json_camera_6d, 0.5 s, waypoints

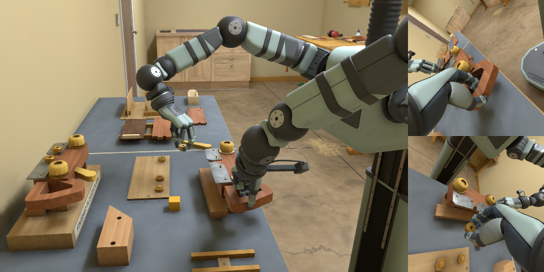R -59 25 958, -1 93 36, 85 20 -49, 17, tips 13 24 104, 20 55 106, 4 53 104, -9 36 46. L 98 142 779, 0 93 37, 14 37 -92, 18, tips 13 -24 104, 19 -57 106, 6 -53 105, -8 -35 47. Base. Camera 1357, 0 -93 -37
{"right": {"position": [-0.059, 0.025, 0.958], "rotation": [0.533, -0.299, 0.791, 0.846, 0.204, -0.493], "gripper": 0.017, "thumb": [0.013, 0.024, 0.104], "index": [0.020, 0.055, 0.106], "middle": [0.004, 0.053, 0.104], "ring": [-0.009, 0.036, 0.046]}, "left": {"position": [0.098, 0.142, 0.779], "rotation": [0.989, -0.050, 0.136, 0.145, 0.367, -0.919], "gripper": 0.018, "thumb": [0.013, -0.024, 0.104], "index": [0.019, -0.057, 0.106], "middle": [0.006, -0.053, 0.105], "ring": [-0.008, -0.035, 0.047]}, "base": [0.000, 0.000, 0.000]}

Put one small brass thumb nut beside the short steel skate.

{"right": {"position": [0.016, 0.013, 0.941], "rotation": [-0.237, -0.355, 0.904, 0.971, -0.080, 0.223], "gripper": 0.002, "thumb": [0.016, 0.046, 0.096], "index": [0.018, 0.041, 0.101], "middle": [0.004, 0.044, 0.101], "ring": [-0.009, 0.035, 0.047]}, "left": {"position": [0.099, 0.142, 0.779], "rotation": [0.990, -0.050, 0.134, 0.143, 0.366, -0.919], "gripper": 0.003, "thumb": [0.014, -0.046, 0.096], "index": [0.018, -0.045, 0.102], "middle": [0.005, -0.043, 0.101], "ring": [-0.008, -0.035, 0.047]}, "base": [0.000, 0.000, 0.000]}
